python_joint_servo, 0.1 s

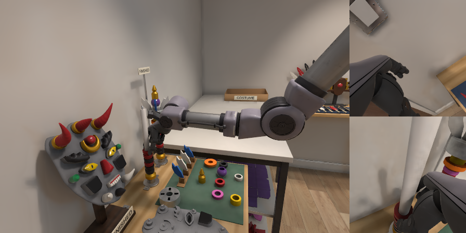R joints 26 4 66 -8 -53 59, 660 -325 154, 27 33 -90, 67 -74 -6, 21, tips 15 20 124, 22 67 126, 5 45 62, -12 43 56, -28 40 51. L joints 25 25 92 25 -80 1, 592 424 282, 0 0 -100, -100 0 0, 96, tips 15 12 123, 26 -105 124, 5 -106 125, -16 -106 122, -40 -102 103. Torso joints 650. Base. Camera 307 264 500, 35 -89 -30, -94 -34 -6
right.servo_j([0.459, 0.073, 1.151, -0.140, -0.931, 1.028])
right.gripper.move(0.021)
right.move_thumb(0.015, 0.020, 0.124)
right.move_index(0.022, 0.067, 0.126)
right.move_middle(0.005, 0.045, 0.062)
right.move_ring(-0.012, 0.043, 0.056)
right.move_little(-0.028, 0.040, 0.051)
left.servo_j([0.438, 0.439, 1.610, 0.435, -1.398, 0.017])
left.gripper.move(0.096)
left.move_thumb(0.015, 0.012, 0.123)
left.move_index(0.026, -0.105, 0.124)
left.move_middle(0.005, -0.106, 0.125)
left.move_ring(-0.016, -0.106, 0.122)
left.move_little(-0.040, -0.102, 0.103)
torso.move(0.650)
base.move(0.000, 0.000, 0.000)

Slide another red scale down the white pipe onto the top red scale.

right.servo_j([0.462, 0.068, 1.145, -0.156, -0.937, 1.035])
right.gripper.move(0.006)
right.move_thumb(0.017, 0.034, 0.122)
right.move_index(0.021, 0.054, 0.122)
right.move_middle(0.005, 0.045, 0.063)
right.move_ring(-0.012, 0.042, 0.056)
right.move_little(-0.027, 0.040, 0.051)
left.servo_j([0.438, 0.439, 1.610, 0.436, -1.398, 0.017])
